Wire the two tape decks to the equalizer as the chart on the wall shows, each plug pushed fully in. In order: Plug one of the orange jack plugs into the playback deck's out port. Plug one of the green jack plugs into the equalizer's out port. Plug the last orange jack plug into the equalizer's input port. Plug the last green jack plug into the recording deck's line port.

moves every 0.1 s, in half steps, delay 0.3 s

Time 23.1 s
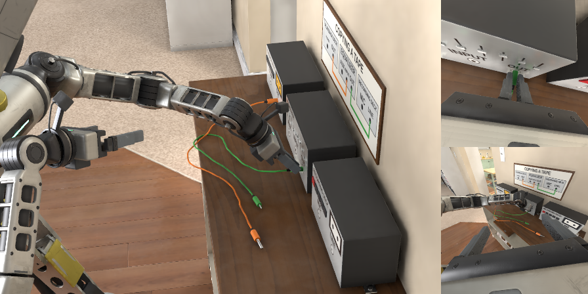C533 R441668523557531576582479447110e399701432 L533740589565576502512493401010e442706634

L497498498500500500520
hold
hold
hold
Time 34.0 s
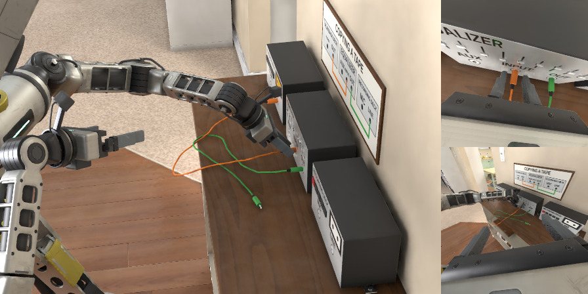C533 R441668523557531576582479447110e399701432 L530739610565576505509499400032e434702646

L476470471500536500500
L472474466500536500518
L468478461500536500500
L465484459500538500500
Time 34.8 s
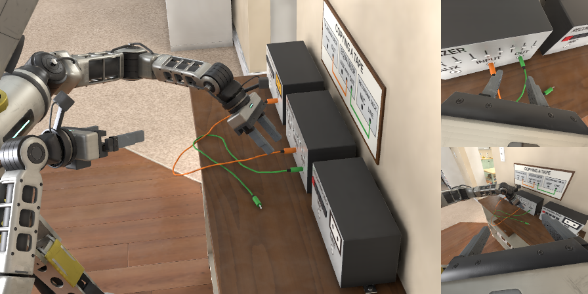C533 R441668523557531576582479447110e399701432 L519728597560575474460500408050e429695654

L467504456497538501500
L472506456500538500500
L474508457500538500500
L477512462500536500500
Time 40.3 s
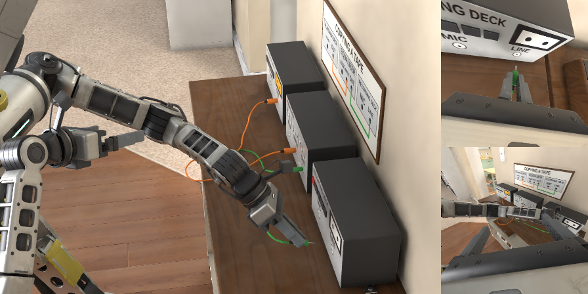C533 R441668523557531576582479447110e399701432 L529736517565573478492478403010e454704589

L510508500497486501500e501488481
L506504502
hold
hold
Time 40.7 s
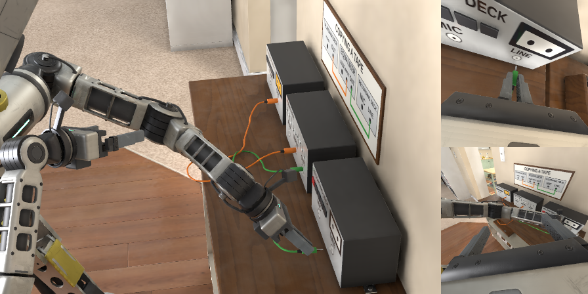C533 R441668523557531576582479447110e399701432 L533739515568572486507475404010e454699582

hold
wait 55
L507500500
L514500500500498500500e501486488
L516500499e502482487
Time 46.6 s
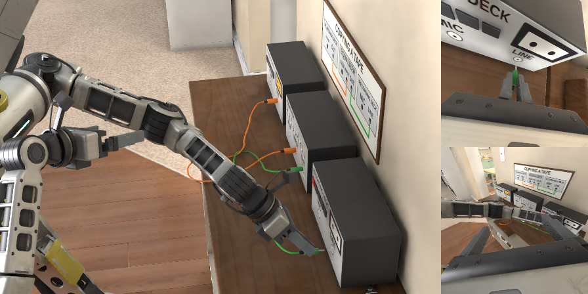C533 R441668523557531576582479447110e399701432 L534740515568572488510474404010e454698580

L514498500e501486491
L512500501e501488496
L512500501e501486496
L510498500e499490494
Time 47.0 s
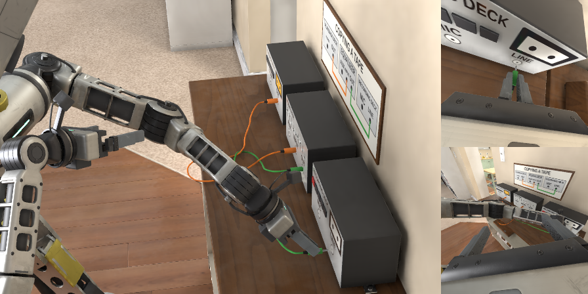C533 R441668523557531576582479447110e399701432 L536740515568572488511474404010e455696578

L509500501e500492493
hold
L504500501
hold
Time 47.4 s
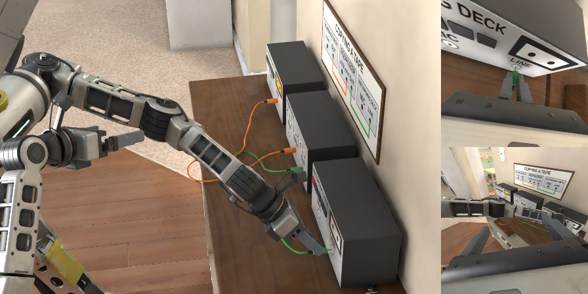C533 R441668523557531576582479447110e399701432 L538740515568573488511474404010e455694577

hold
L512500501
L519500504
L520500502
L522500503499500497500
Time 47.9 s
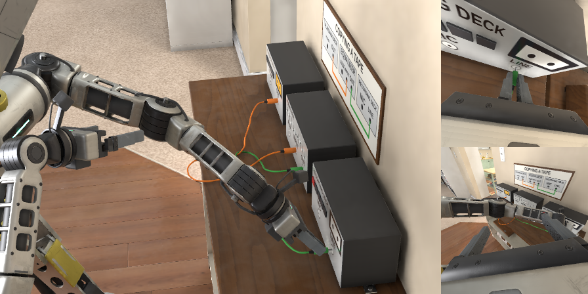C533 R441668524557531576582479447110e399701432 L539740515568573488511474404010e455693576

L519500504
L513500502
L506500502
L497500501
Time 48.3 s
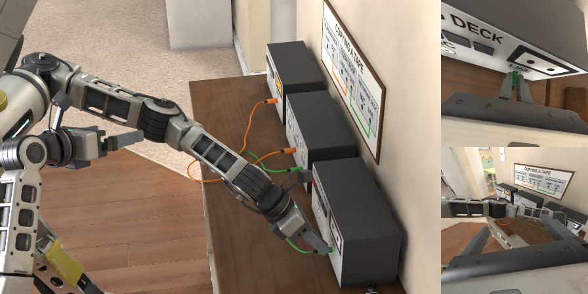C533 R441668524557531576582479447110e399701432 L541740516567573489512474404010e454692573

hold
hold
hold
hold
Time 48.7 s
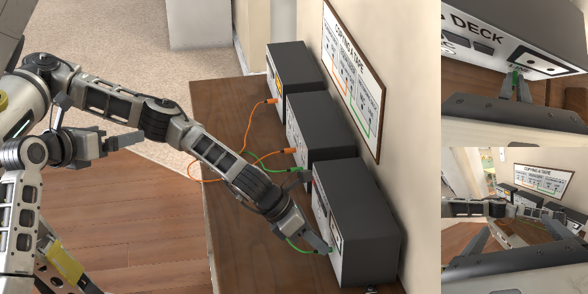C533 R441668523557531576582479447110e399701432 L541740516568572488511474404010e455692575

L497500501500500500520
hold
hold
L500500500
L497490501
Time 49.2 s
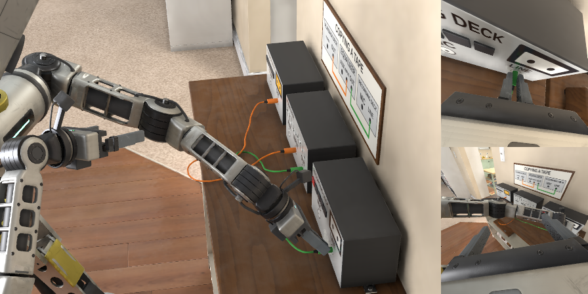C533 R441668523557531576582479447110e399701432 L541740516568572488511474404015e455693575

L492474504
L487454508
L480436508
L474422502500500500540
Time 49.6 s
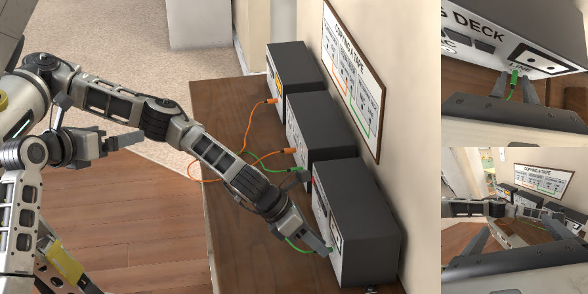C533 R441668523557531576582479447110e399701432 L540739516568572488511474404030e455693576

L470420494
L468428490
L471438490
L475452490
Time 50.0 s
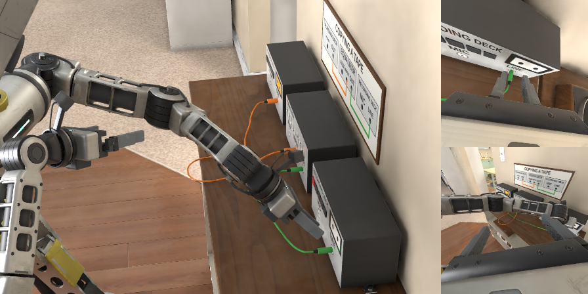C533 R441668524557531576582479447110e399701432 L536726517569572488511474404035e458688583

L481466492
L488480496
hold
hold
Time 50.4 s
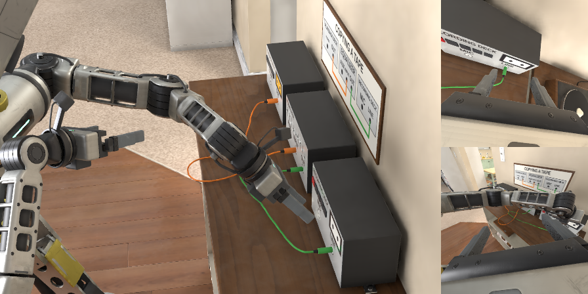C533 R441668523557531576582479447110e399701432 L531713515569572488511474404070e459683585

hold
hold
hold
hold
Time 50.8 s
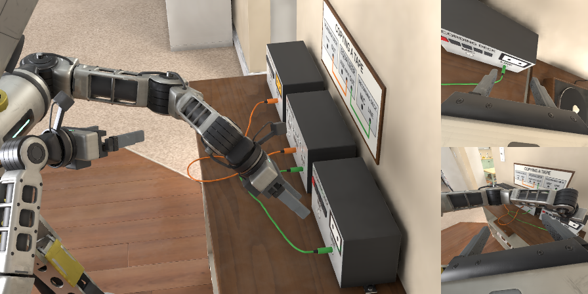C533 R441668523557531576582479447110e399701432 L528710514568572488511474404070e459682585

hold
hold
hold
hold
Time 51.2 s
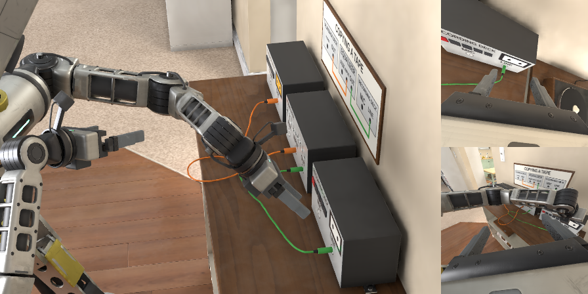C533 R441668523557531576582479447110e399701432 L528710514568572488511474404070e459682585

hold
hold
hold
hold
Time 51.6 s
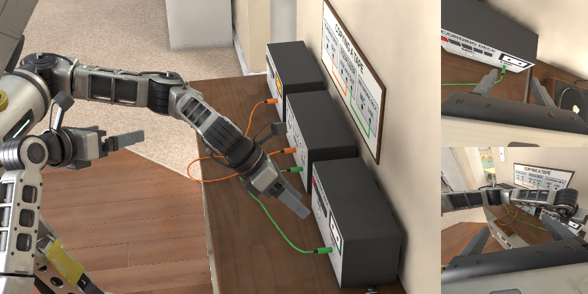C533 R441668523557531576582479447110e399701432 L528710514568572488511474404070e459682585

done
